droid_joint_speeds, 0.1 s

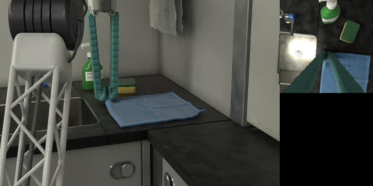R joints -1 24 58 -1 97 -24, 899 18 1120, 0 -1 -100, 43 -90 1, 3. Torso joints 173. Camera -492 -319 1527, 95 16 -28, 16 -99 -2

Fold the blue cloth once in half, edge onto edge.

[-0.01, 0.01, -0.08, 0.00, 0.07, 0.01, 1.00, 0.000]
